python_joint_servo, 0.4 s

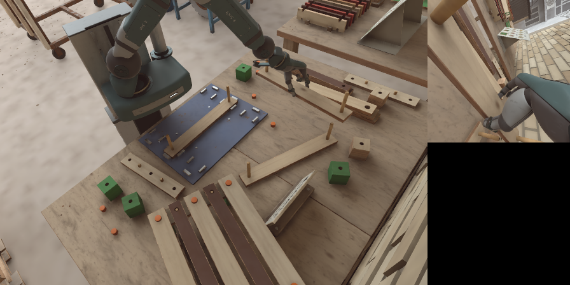R joints -59 36 107 -9 -41, 387 521 1010, 47 1 -88, -2 100 1, 33, tips 15 13 125, 15 79 125, 6 45 63. Torso joints 729. Base. Camera 943 -128 1738, -58 26 -77, 54 83 -12
arm.servo_j([-1.029, 0.633, 1.872, -0.159, -0.724])
arm.gripper.move(0.033)
arm.move_thumb(0.015, 0.013, 0.125)
arm.move_index(0.015, 0.079, 0.125)
arm.move_middle(0.006, 0.045, 0.063)
torso.move(0.729)
base.move(0.000, 0.000, 0.000)

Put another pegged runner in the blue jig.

arm.servo_j([-1.026, 0.631, 1.873, -0.159, -0.726])
arm.gripper.move(0.018)
arm.move_thumb(0.014, 0.035, 0.120)
arm.move_index(0.018, 0.056, 0.120)
base.move(-0.022, 0.001, -0.139)
